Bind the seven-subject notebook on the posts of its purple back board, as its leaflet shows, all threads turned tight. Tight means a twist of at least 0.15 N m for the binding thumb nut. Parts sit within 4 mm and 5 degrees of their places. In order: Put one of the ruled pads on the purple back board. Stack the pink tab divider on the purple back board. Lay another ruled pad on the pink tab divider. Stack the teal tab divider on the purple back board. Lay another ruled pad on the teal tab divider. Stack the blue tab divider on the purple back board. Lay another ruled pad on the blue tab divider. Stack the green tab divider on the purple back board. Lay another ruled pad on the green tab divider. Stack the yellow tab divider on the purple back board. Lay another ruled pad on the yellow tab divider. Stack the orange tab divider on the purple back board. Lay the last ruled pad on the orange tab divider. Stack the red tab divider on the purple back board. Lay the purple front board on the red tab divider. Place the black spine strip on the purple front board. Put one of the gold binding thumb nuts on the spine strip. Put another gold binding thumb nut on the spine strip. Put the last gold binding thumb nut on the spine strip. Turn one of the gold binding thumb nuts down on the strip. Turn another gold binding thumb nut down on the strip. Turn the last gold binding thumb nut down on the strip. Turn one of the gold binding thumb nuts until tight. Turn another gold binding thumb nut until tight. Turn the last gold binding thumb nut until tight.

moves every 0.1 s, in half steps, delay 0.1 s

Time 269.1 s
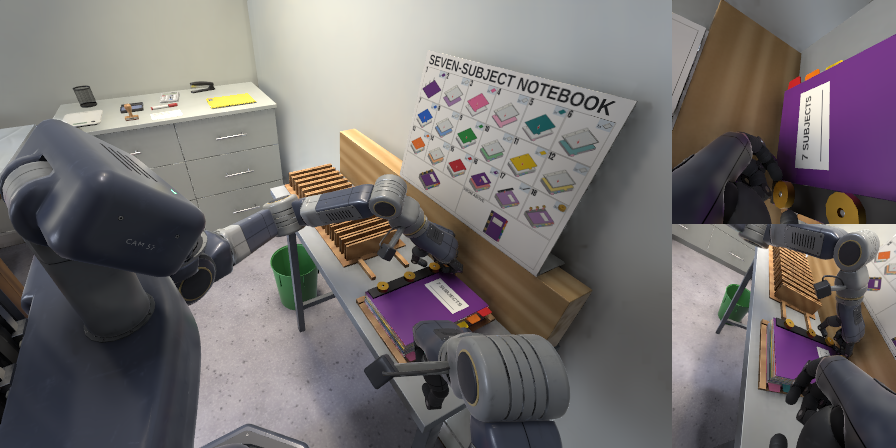C536 R532625314500600500499500600019t517524606i517570608m506544574r490541566l479539560e541625232 L556642389509594533403500526019t516477607i517430608m507457574r490460563l479461558e468624420

L498498498500480500500r500500502
L498500500i499500500r500500502
hold
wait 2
Lt501496500i501505500
hold
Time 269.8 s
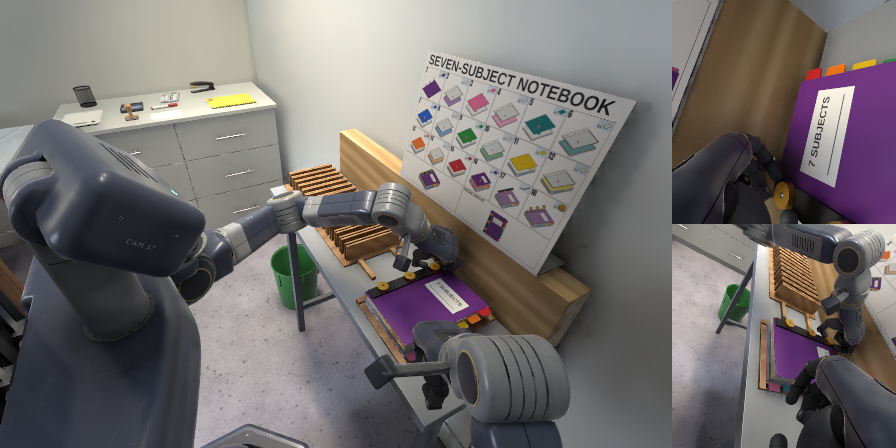C536 R532625314500600500499500600019t517524606i517570608m506544574r490541566l479539560e541625232 L556642389506594534402500517017t517476606i517430608m507457574r490460566l478461559e469623420

hold
Lt500498500i500505500
Lt499502500i500505500
Lt499503500
Lt500499499i500502499
Lt501492497i501506497m500500498r500499498l501500498
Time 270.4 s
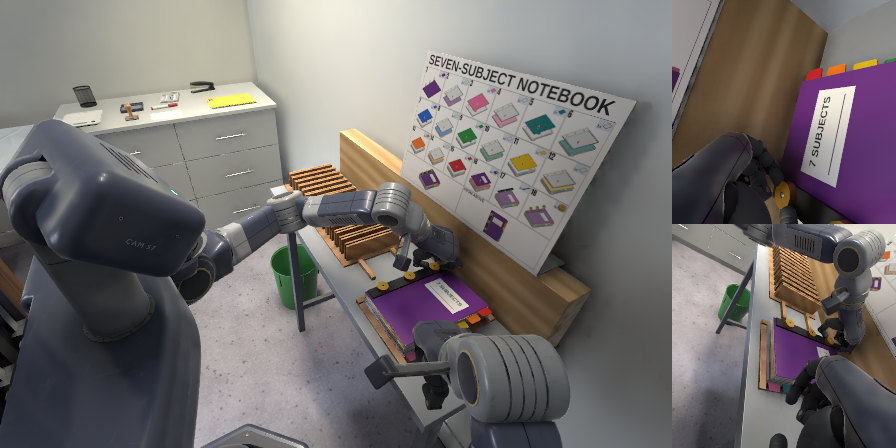C536 R532625314500600500499500600019t517524606i517570608m506544574r490541566l479539560e541625232 L556642389506594534401500517012t517474606i518437608m507457574r490460566l478461559e469623420

Lt501487495i502511494m500500497r500500497
Lt501488495i502512494m500500497l501500497
L498500500500508500500t501489496i502512495m500500497r500500497
L498500498500518500500t500493498i501508497m500500497r500500497l501500498
L498500498500540500500t500495498i501507497m500500497r500500497l500500498
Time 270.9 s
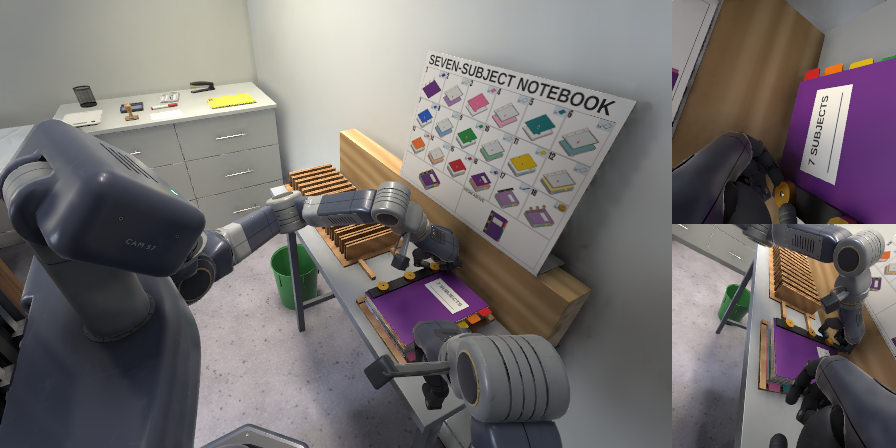C536 R532625314500600500499500600019t517524606i517570608m506544574r490541566l479539560e541625232 L556642389507594534402500521009t518471606i518437607m507457570r490460562l479461556e469623420

L498502498500568500500t501493497i502509496m500500497r500500497l500500498
L498502500500586500500t501492496i502510495m500500497l500500498
L496502499500594500500t500490496i502512495m500500497r500499497l500499498
L496502499500594500500t500489495i502513494m500500497l500499498
L497502497500594500500t501488494i503515492m500499498
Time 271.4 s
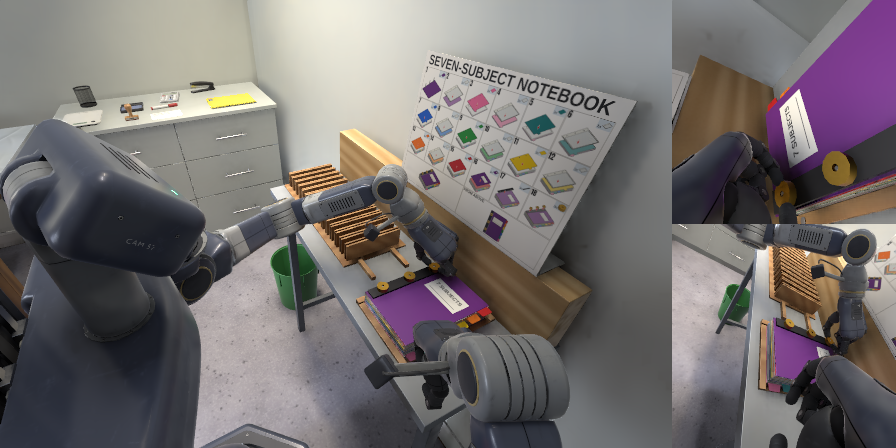C536 R532625314500600500499500600019t517524606i517570608m506544574r490541566l479539560e541625232 L557642389527594521440499580008t517470606i518437608m507457565r490459558l479460553e465628421

L497502497500594500500r499499499l500499499e543478473
L496502499500594500500m500499499
L496502499498574500500m500499499r500499499l500499499
L497500497498536500500
hold
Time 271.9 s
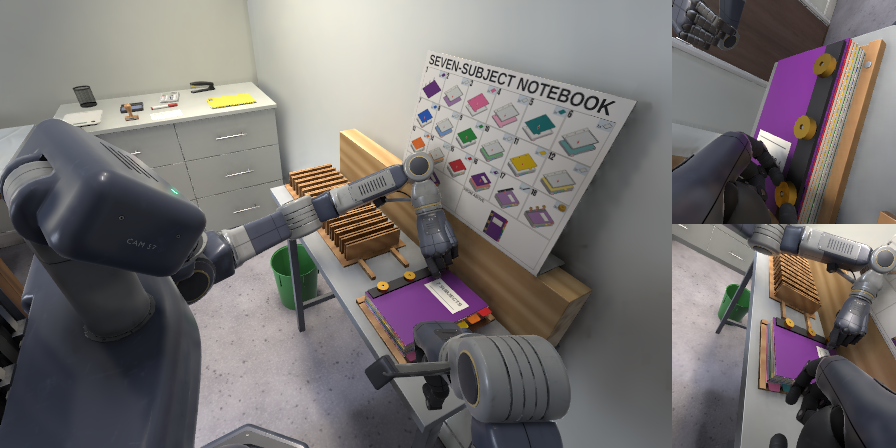C536 R532625313500600500499500600019t517524606i517570608m506544574r490541566l479539560e541625232 L557642388534594496511500599009t517470606i518437608m507455563r490458556l478459551e476623414

Li503514493r499499499
hold
L498498500500500500500
hold
hold
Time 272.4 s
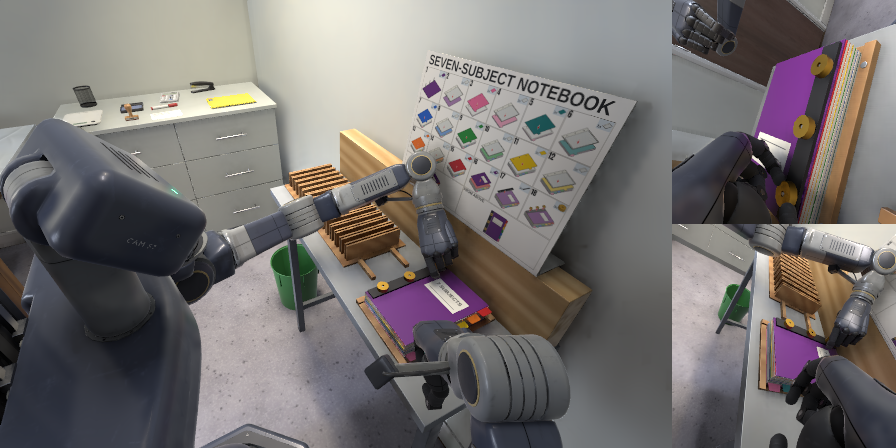C536 R532625314500600500499500600019t517524606i517570608m506544574r490541566l479539560e541625232 L557642387534594495512500599009t518470607i519437608m507455563r489457556l478458551e477622413

hold
L496500499t500492497i500509496
L496502499502498500500t500499499i500502499
L496502499502492500500t500501500i500499500
L496502499500480500500t501503500i501497500
L498502500500448500500t500504500i500496500
L498502502500416500500t500506500i500493501m500501502r500501501l500501501
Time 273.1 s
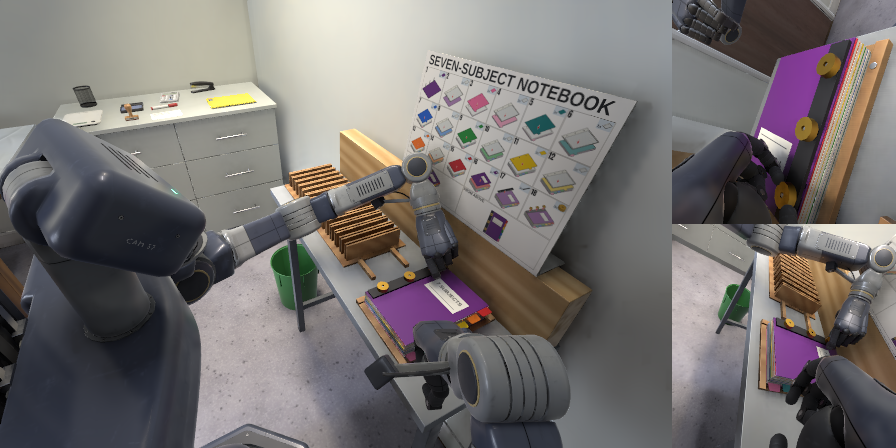C536 R532625314500600500499500600019t517524606i517570608m506544574r490541566l479539560e541625232 L557642388534594501499500600012t517473607i519436607m507455563r489457556l478458551e476624414

L498500502500402500500t500504500i499494501m500501506r501503503e447522535
L498496500500402498500t500501500i499497500m500502507r500502506l501502505
L498498498500404498500m500501507l501501504
L498498498498404498500m500500506r500500503
L498498500498402498500r500499504l500500502e520470492
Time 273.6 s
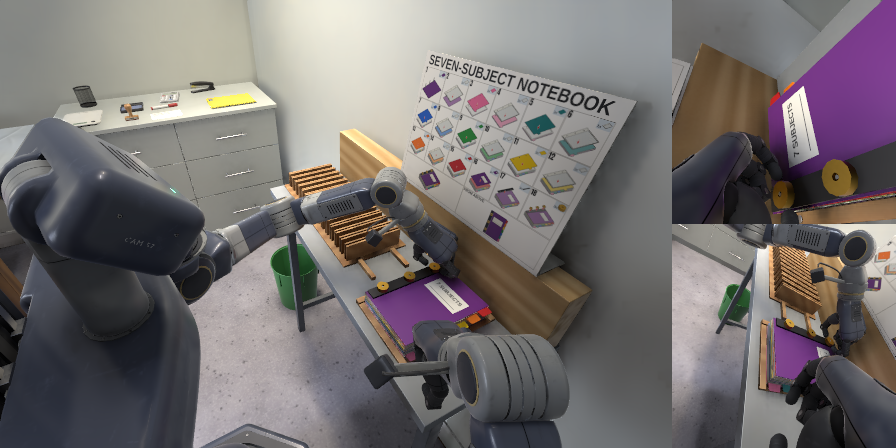C536 R532625314500600500499500600019t517524606i517570608m506544574r490541566l479539560e541625232 L557642389518594530415499553018t517476607i518430608m507457572r490460562l478460555e465627422

L498498500500406500500i499500500r500500504
L498498500500438498500r500499503l500500502
L498500498i499501501r500500502
Lt503498498l500500502
L499500496500500502500
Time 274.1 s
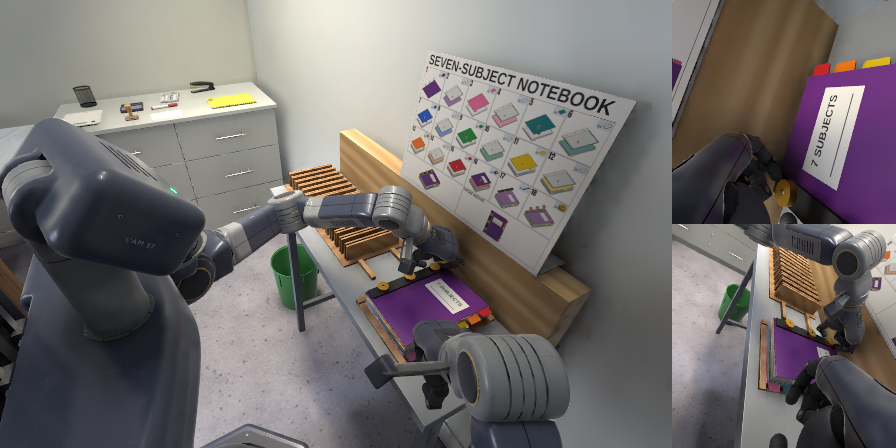C536 R532625314500600500499500600019t517524606i517570608m506544574r490541566l479539560e541625232 L556642390504594535400501509019t515478607i517430607m507457574r490459566l478460558e470622419

Ll501500501
Li500503501
Lt500501500i501505500
Ll500501501
Li501505500
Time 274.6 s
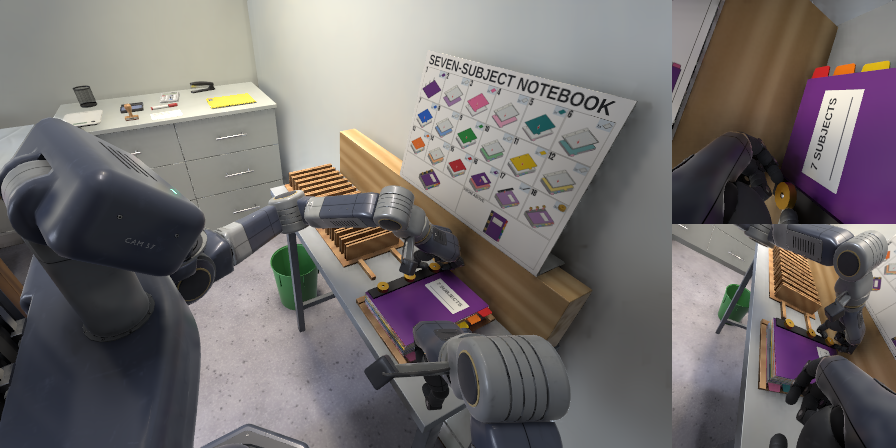C536 R532625313500600500499500600019t517524606i517570608m506544574r490541566l479539560e541625232 L556642389504594535400500509016t518476606i517434608m507457574r490460566l479460559e471622419

Li500505500
Li500505500
Lt500496499i501503498r500500499l500500499
Lt500490498i501507496m500500497r500500497l501500498
Lt501486496i503511494l501499497
Li502511495m500500497r500500497
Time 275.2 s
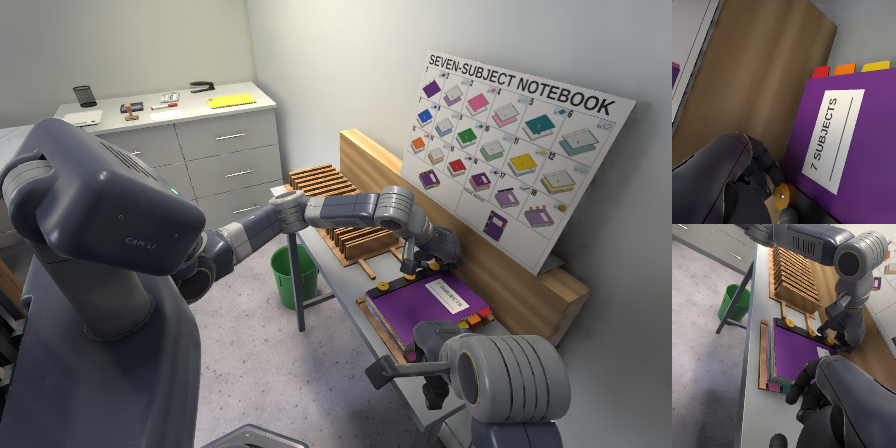C536 R532625314500600500499500600019t517524606i517570608m506544574r490541566l479539560e541625232 L556642389503594535400500509011t517473605i518438607m507457573r490460565l478461559e471622419

Lt501488496i502514494m500500497r500500497l501499497
L496500499500510500500m500500497r500500497
L498500502500524500500i503515493m500500497r500500497l500500498
L498502502500554500500m500500497r500500497l500500498e471518518
L498504500500584502500
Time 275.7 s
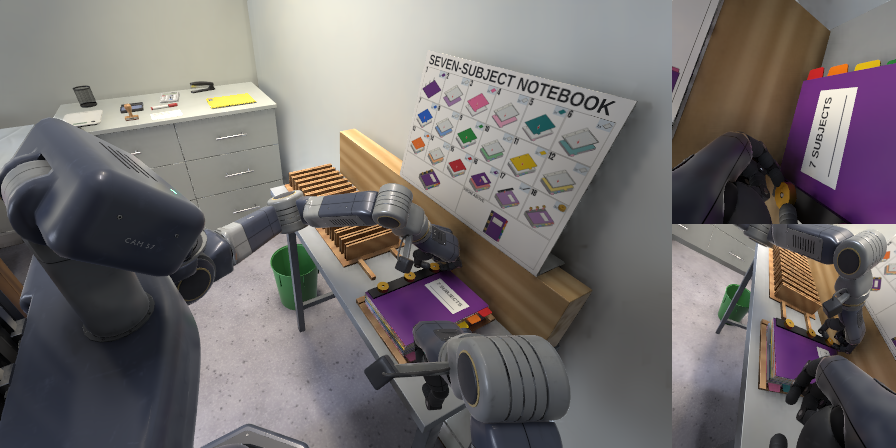C536 R532625314500600500499500600019t517524606i517570608m506544574r490541566l479539560e541625232 L556642389506594534402500518009t518471607i518437608m507456568r490460561l479460555e469623420

L496504499500596502500t500489494m500500497r500499497l500499498
L496504499498598500500
L496504499498600500500
L496504501500600500500t501489494m500499498r500499499l500499499
L496504501500600500500e550474468
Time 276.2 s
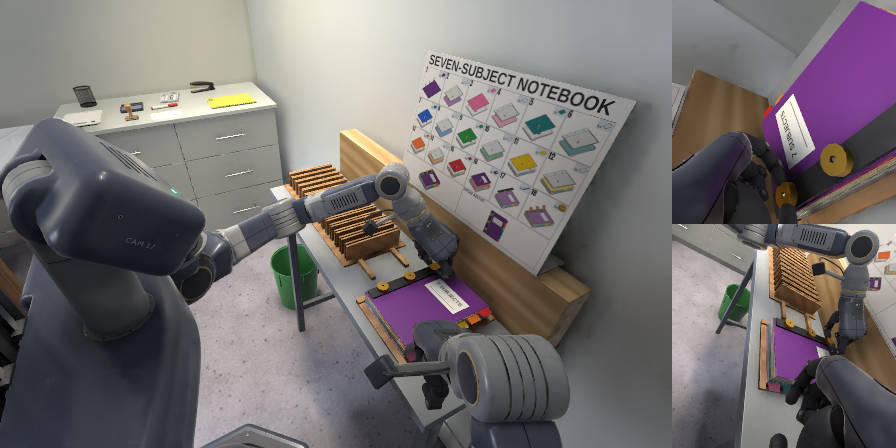C536 R532625314500600500499500600019t517524606i517570608m506544574r490541566l479539560e541625232 L557642388529594518449500586009t517471607i520438608m507456564r490459557l478459552e466628421

L496504501500596500500
L494504499500562500500i501515491r499499499
L494504499500524500500
hold
L494502501
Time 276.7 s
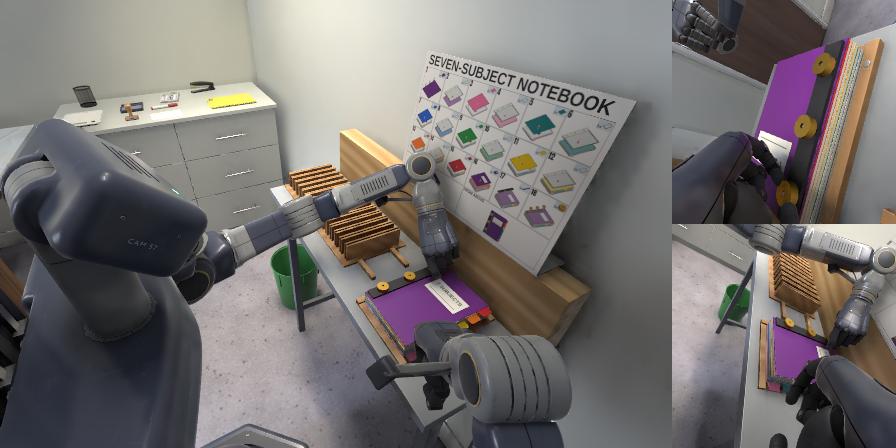C536 R532625314500600500499500600019t517524606i517570608m506544574r490541566l479539560e541625232 L558642387534594496511500599009t519471606i518437609m507455563r490458556l478458551e477622413

L498498500500500500500
hold
Li503516490
hold
Lt499491496i503515491
L496500499t500496498i502507496
L494502501502502500500t500501500i500499500
Lt500502500i500498500
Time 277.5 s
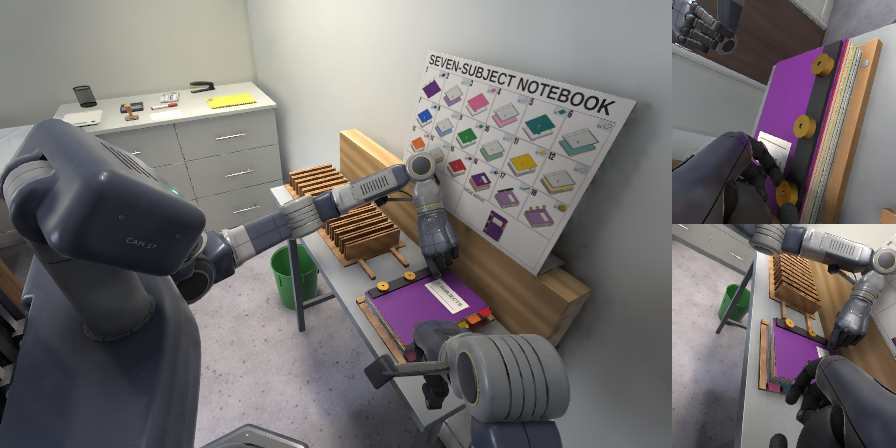C536 R532625314500600500499500600019t517524606i517570608m506544574r490541566l479539560e541625232 L558642387535594496512500599009t519471606i517437609m507455563r490458556l478458551e477622413

Lt500504500i500497500
Lt500504500i499496500
Lt499506500i499494499m500501504r500502502l500501502
Lt499502500m500501506r500502506l500501503
Li500498499m500500507r500500505
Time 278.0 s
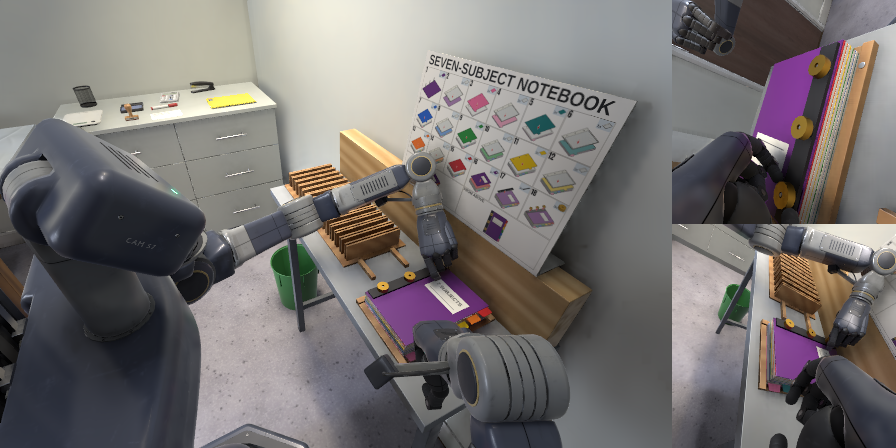C536 R532625314500600500499500600019t517524606i517570608m506544574r490541566l479539560e541625232 L557642387534594496513499599019t518477606i517430608m507456566r490459558l478459553e477622413

Lm499500506r500500503l501501505
Lm499500505r500500502
Lm500500504r500500502l501501504
Lr500500502
L498492500500492500500m500500501r500500502
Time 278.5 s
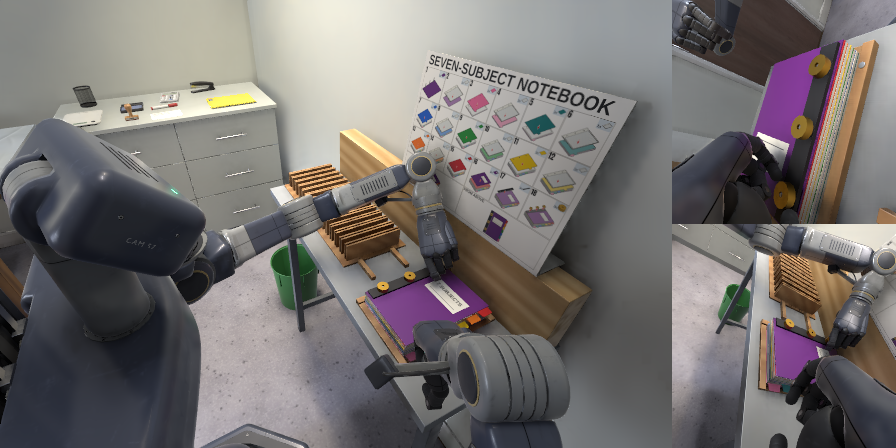C536 R532625314500600500499500600019t517524606i517570608m506544574r490541566l479539560e541625232 L557642387534594496513499599018t517476606i517430608m506456574r490459563l479461558e477622413

L498482500500480500500r500500502l500500501
L490476498498460502500
L481476492497440503500r500500501
L470482489496422507500r500501501e448518537
L461492483495412511500e446508537
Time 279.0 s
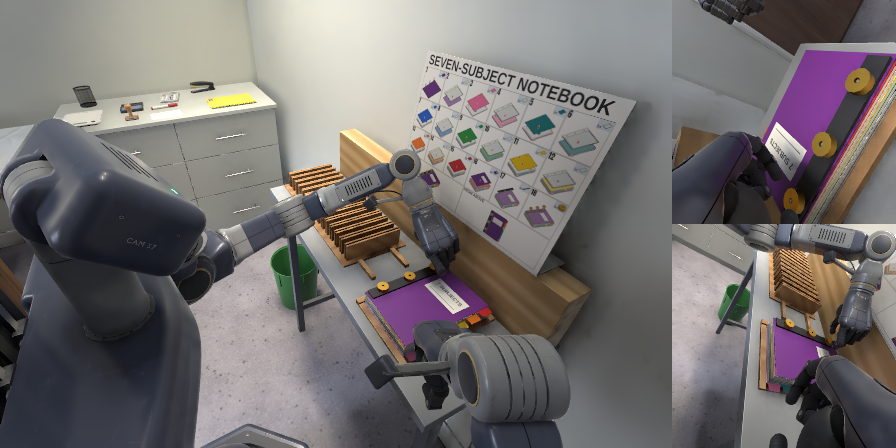C536 R532625314500600500499500600019t517524606i517570608m506544574r490541566l479539560e541625232 L555638387531595508475500597018t517476606i517430608m506456574r490459565l478461560e471625418

L455496480491408512500e454498531
L453496479490408510500
L453498481488408508500
L453498479486406507500
L453500479485406505500
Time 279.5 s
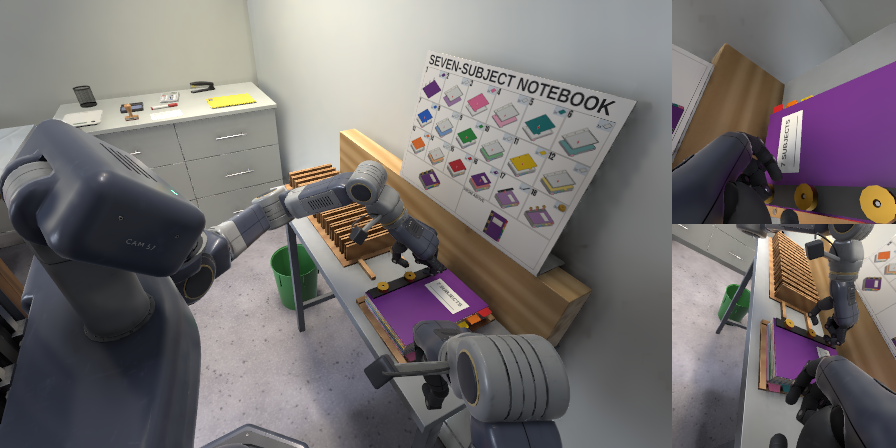C536 R532625314500600500499500600019t517524606i517570608m506544574r490541566l479539560e541625232 L541637381507598517406501534018t517476606i517430608m506456574r490460566l478461560e459623426

L453500479485406503500e515466495
L453500481485406501500
L453500481486406499500e533452481
L455502480486410497500e527418481
L457504480489412495500e522396476
